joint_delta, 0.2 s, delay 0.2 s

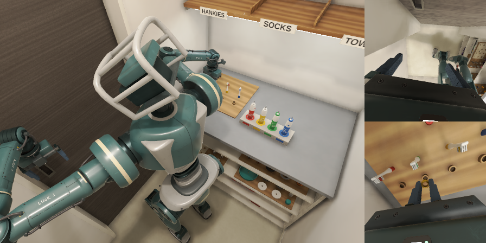R joints 95 7 109 102 -90 -70 -20, 286 -561 83, 1 0 -100, -100 -2 -1, 19. L joints 24 103 -14 123 -74 92 -151, 312 402 250, 0 0 -100, 0 -100 0, 110. Torso joints 398. Base. Camera -375 241 943, 51 -40 -76, -69 -72 -9

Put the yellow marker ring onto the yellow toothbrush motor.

R555553443641478479301491 L499500505499502504500500 T498 B500500500
